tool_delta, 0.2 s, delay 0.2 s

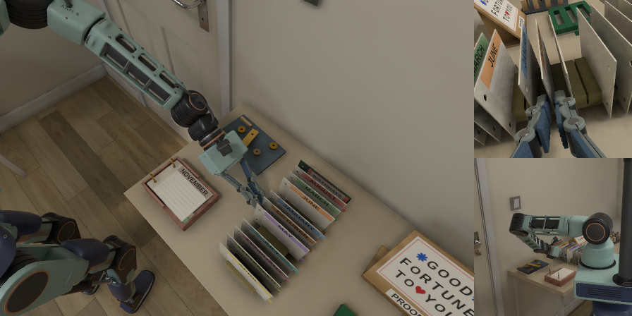R 67 609 240, 61 51 -61, -70 -3 -72, 8. Base. Camera 676, 1 86 52, 100 -2 0

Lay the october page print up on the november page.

R500501501500500500492 B500500500
